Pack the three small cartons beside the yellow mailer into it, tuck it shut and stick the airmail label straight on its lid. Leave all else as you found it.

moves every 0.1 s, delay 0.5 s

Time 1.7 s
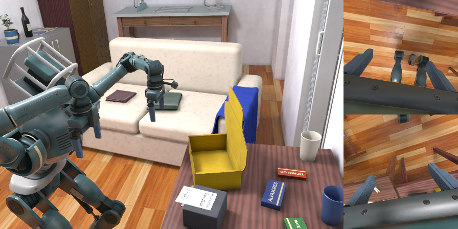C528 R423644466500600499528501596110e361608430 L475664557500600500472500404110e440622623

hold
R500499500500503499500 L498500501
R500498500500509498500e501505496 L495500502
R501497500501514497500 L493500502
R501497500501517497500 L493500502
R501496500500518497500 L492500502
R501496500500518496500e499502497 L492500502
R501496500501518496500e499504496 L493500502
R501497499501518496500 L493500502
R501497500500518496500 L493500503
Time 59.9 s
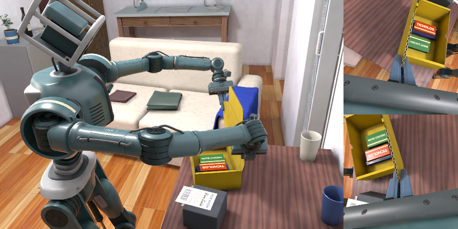C528 R555666475504581558600500494002e485612416 L551666565512574434401501483002e471618603

R492500505499519500500 L492500495500481500500
R493500505499519500500 L493501495500481500500
R493501505499519501500 L493501494500482501500e489490507
R493501506499519501500e500469517 L493501494500482501500
R493501506499518500500e500473519 L494501493500482500500
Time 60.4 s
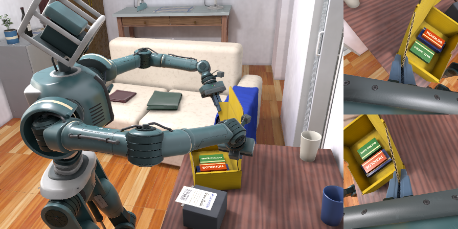C528 R551666476524581554592499460002e480604403 L546666564533574442413501451002e457616615

R493501506500518500500e500479518 L494501493500481500500
R493501507500518500500e502489515 L494502492500482500500
R493502508500519500500e504501508 L494502492500482499500
R493503508500519499500e506511504 L494502492500482498500
R494503508500519498500e507516504 L494503492499482498500
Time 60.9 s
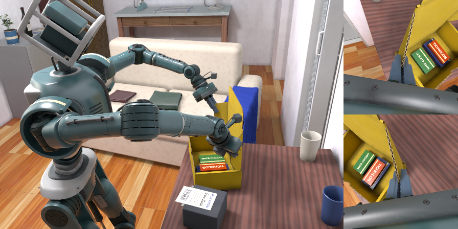C528 R547666478542580542572499431002e479589406 L543666561552574457435501424002e449612620

R494504508501518497500e508518506 L495503492499482497500
R494504508501518497500e508515510 L495504492499482496500
R494505508502518496500e508511515 L495504492498482496500
R494505508502518495500 L495505492498483495500
R494506508502517495500 L495505492498483494500
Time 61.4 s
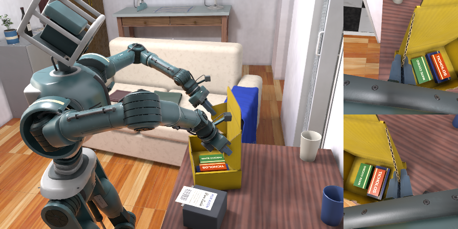C528 R544666482557578526545497411002e480585412 L539666556566571476464502407002e449611620

R493507507503516494500 L495506492498484493500
R491509505503512490500 L493508494498488489500
R489512503502507486500 L490511497499493486500
R488514500501501484500e504516512 L489513500500498484500
R489515498499497484500 L489513501502502484500e493516502
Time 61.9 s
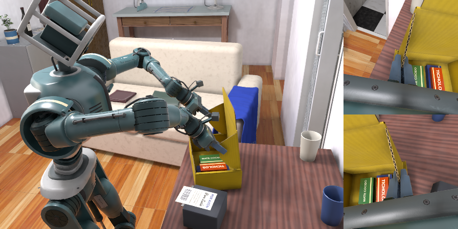C528 R541667486569572509516498401002e484592418 L536668552576565496493501400002e455616617

R491513497498496487500 L491511502503505487500
R493510497498496491500e502506509 L494509502503505490518
R496507498499497495500e501499509 L497505501502503495500
L499502501501501499500
R500502500500500501500
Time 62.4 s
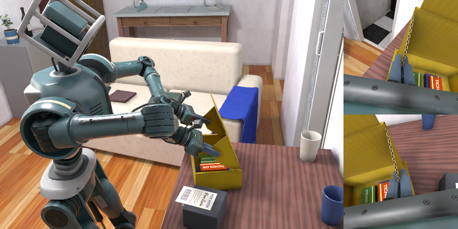C528 R535672488586550501500502400002e487600427 L531673550590543508510498401002e458625613

L499499500
L491496500
L481493501
L472491500
L469490500500500500540
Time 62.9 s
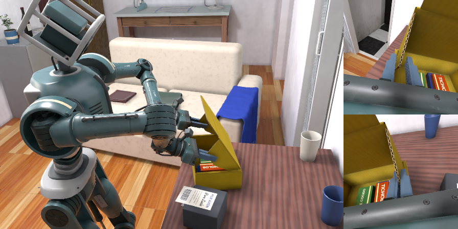C528 R533675487592539504505500400002e488603431 L529676550595531504504500400020e455629614

L478488500502503504540
L490485500505506508540
L499481499506509510540
L503478497506511512540
L506476495506513512534
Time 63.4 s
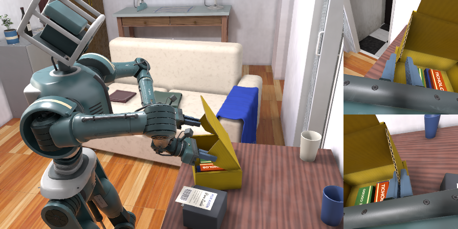C528 R533675487592539504505500400002e488603431 L519673550595531504504500400020e452628616

L506476494505514511500
L507475494504514511500
L507475494504515511500
L507476494504515511500
Re500499499 L507477494504515510500e501483500
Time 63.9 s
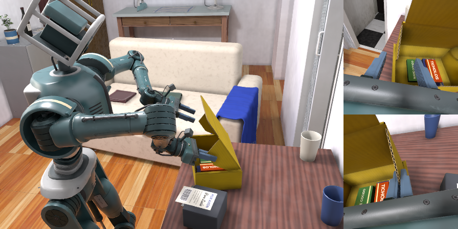C528 R533675487592539504505500400002e488603431 L516663549588547494489509401063e445620621

L507477493504516509500
L507477493503516509500
L506478493503516509500
L506478493504516509500
L507479492504517509500
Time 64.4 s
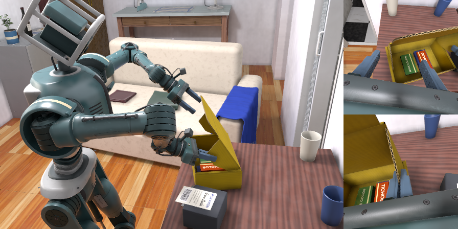C528 R533675487592539504505500400002e488603431 L520650546574563477461511409083e440610624

L508479490504517508500
L508482489504517508500e523484484
L509486487504516508500e525487482
L511492485503516508500e528491479
L514501484503516509500e530493476
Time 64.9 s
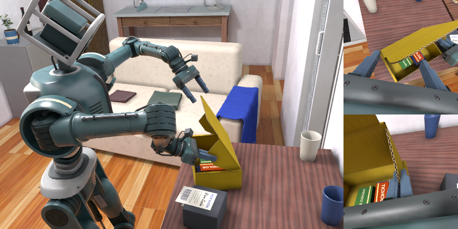C528 R533675487592539504505500400002e488603431 L524637543554576462435509424083e445603622

L517505487503516508500
L519507490502516508500
L519508494501516508500
L520510495501517508500
L519513496500516508500
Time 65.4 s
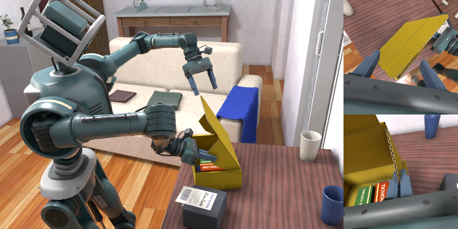C528 R533675487592538504505500400002e488603431 L529630536529585455415501448083e458597613

L516515495499516508500
L510516495498514507500
L504514495498511505500
L501509498498505502500
hold
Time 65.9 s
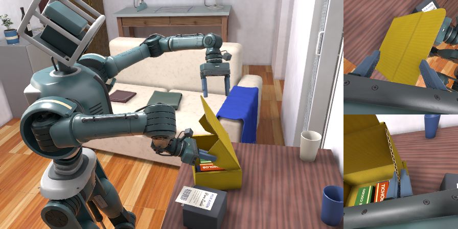C528 R533675487592538504505500400002e488603431 L539634532500588453404488476083e474597599

L500501501500500500500
hold
L501500500
hold
L498501500
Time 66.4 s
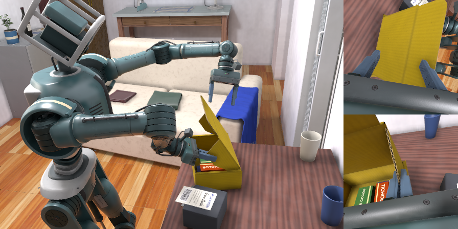C528 R533675487592538504505500400002e488603431 L542641530483586452403478495083e483602586

L488507500
L478515500e488504523
L474524500500501500500
L475530499
L483537500
L492539500
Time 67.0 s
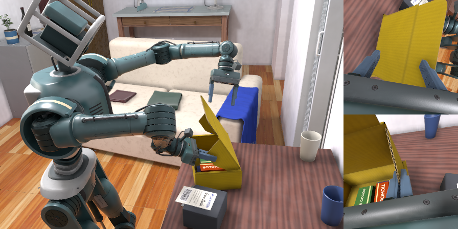C528 R533675487592538504505500400002e488603431 L542641530483586452403478495083e483602586

L503536501501500502500
L509532501501500505500e511511485
L511525501500500508500
R501501500500500502514 L510518501500501509500
L506511500
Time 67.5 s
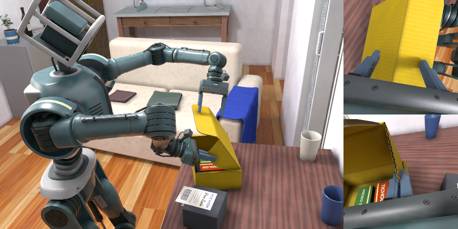C528 R533675487593537505505500400002e488603431 L531653529483586452402478496083e477607597

L503506500501500501500
hold
R498499500
R491495499
R481491498
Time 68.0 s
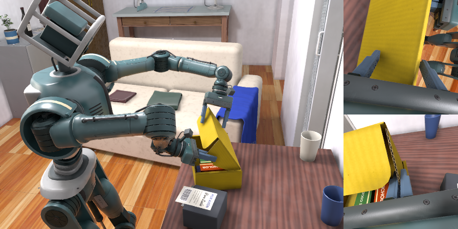C528 R533675487592538505505500400006e488603431 L534666529473583451406467496084e481613589

R473487498e499491499
R469486498499500500540e499490502
R473490497494499501540e499490505
R479494496489498502540e499489508 L501503500
R481496500486498503532 L498505500500500495500
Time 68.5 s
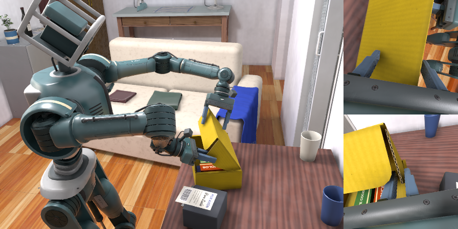C528 R531675487592539505505500400016e487603430 L534667529472583452406466496084e482614588

R478499504483497503500 L494509500500500490500
R478507507482497503500 L491512500500499486500
R480514508482497504500 L490514500501499484500
R483519507483497504500 L491516500501500483500
R485521506483496504500 L492517500501500483500
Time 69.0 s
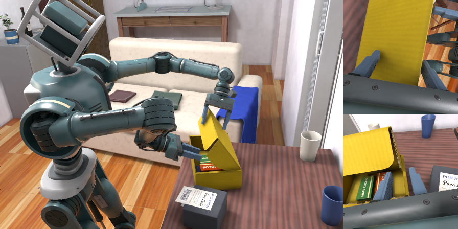C528 R517669485591541503507492401040e487597432 L534667529472583452406466496083e482613588

R486523505483496505500e497509529 L492517501501500483500
R485523502483496505500e497510525 L493517501501500482500
R484519495483496506500e497508518 L494517500501500482500
R484515488483495507500e498504510 L495517500501500484497
R486508481483495507500 L496515500500500487509
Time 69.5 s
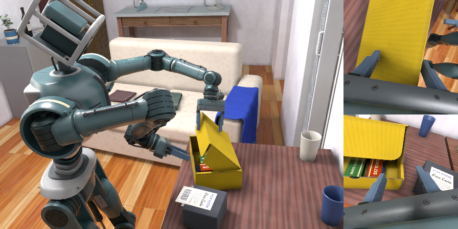C528 R506673488589545494513462409063e487598445 L529672529492588452401489496083e474614600

R488502476484495507500 L497512500500500490500
R491497473485495507500 L498508500501500494500
R493494473485495508500 L499504500501500499490
R495493473484495508500 L498504500500501505500
R496492473484495508500 L496506500499501511500
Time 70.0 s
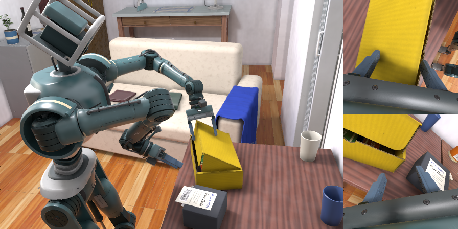C528 R498684487585550485525437427063e485603456 L525680529520586454402520496084e465616609

R497493472485494509500 L492510500500500517508e510500491
R499494473486494509500 L491510500500500519518e512500489
R503497478488495508500 L495511500500500519500
R506499484490496506500e498491488 L498511500500500519500
R505500491494498503500e500497491 L500509500500500517500
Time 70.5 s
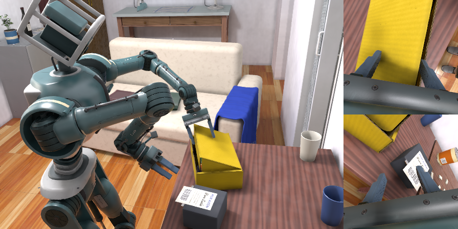C528 R494682473580556477540423451063e485596452 L525683529527584454404529496075e463617611

L501506500499500513500
R500500500 L501504500499500507500
L500502500500500503500
L500503500
hold
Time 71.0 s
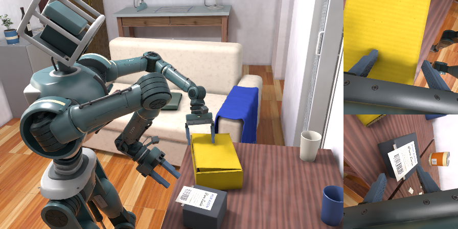C528 R494680461574560471555420475063e484587445 L521687529502588453400500496092e468618606

hold
hold
hold
R501501500
hold
